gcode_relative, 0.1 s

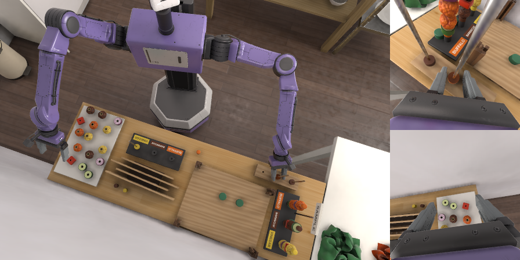R 632 -402 253, 60 -13 -79, -20 -98 0, 94. L 597 602 50, 69 17 -70, 24 -97 0, 39. Base. Camera 701 207 1303, -23 -3 -97, -12 99 0

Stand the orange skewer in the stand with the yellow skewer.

T2 G91 G1 X0.0 Y0.0 Z0.0 A0.0 B0.0 C0.0 S19.7
